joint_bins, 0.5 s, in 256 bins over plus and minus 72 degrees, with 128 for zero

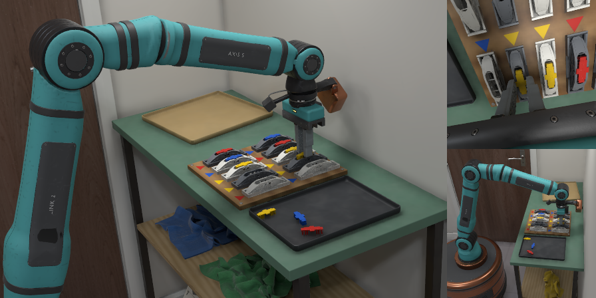R joints -3 12 96 0 71 0, 767 41 53, 0 0 -100, -6 100 0, 18. Camera -30 -1305 761, 36 84 -40, 90 -43 -9

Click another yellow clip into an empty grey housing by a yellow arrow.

128 128 130 128 126 128 0
